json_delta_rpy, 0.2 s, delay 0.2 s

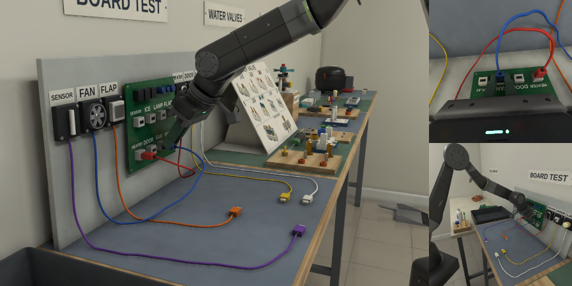R 531 -483 1006, 43 -38 -82, 66 75 0, 17. Camera 712 402 1230, -30 -92 -24, -95 30 1

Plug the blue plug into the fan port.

{"arm": {"position": {"x": -0.4, "y": 0.3, "z": 0.1}, "grip": 0.28}}
